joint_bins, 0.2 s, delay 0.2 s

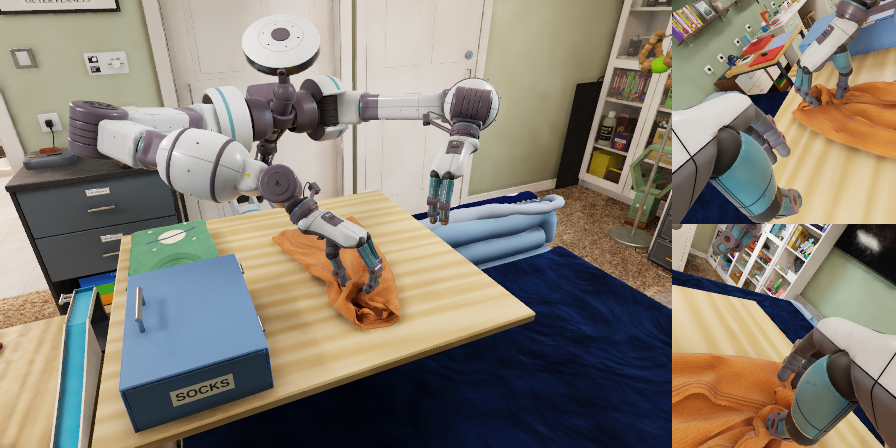R joints -32 128 62 103 66 -31 44, 875 -190 900, 24 11 -96, 87 41 26, 45, tips 22 26 153, 30 90 155, 5 91 154. L joints 131 38 -82 86 98 -59 -7, 868 46 993, 5 -8 -100, -57 82 -9, 45, tips 21 -25 153, 30 -91 154, 6 -91 154. Torso joints 270. Base. Camera 1467 -595 1407, -76 46 -46, 53 85 -2

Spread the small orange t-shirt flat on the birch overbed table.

128 128 128 128 128 128 128 78 128 133 128 128 124 128 128 125 128 128 128 128 128 128 128 128 97 128 128 128 128 128 128 128 128 128 128 128 128 128
